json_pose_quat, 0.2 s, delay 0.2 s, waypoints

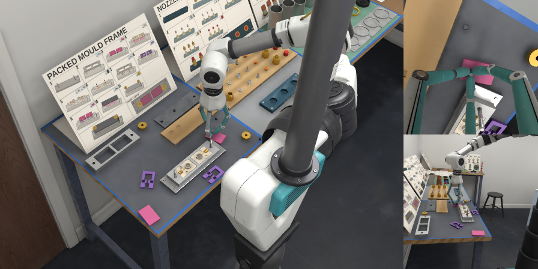R 457 -323 821, -1 0 -100, -100 7 1, 5, tips 0 -8 199, 8 4 199, -8 4 199. Base. Camera -283 517 2182, 43 -46 -78, -72 -69 1
{"arm": {"position": [0.457, -0.323, 0.821], "rotation": [0.004, 0.682, -0.731, -0.002], "gripper": 0.005, "thumb": [0.000, -0.008, 0.199], "index": [0.008, 0.004, 0.199], "middle": [-0.008, 0.004, 0.199]}, "base": [0.000, 0.000, 0.000]}

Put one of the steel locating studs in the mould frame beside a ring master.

{"arm": {"position": [0.457, -0.323, 0.833], "rotation": [-0.001, 0.682, -0.731, -0.002], "gripper": 0.000, "thumb": [0.000, -0.005, 0.198], "index": [0.002, 0.001, 0.197], "middle": [-0.003, 0.002, 0.198]}}
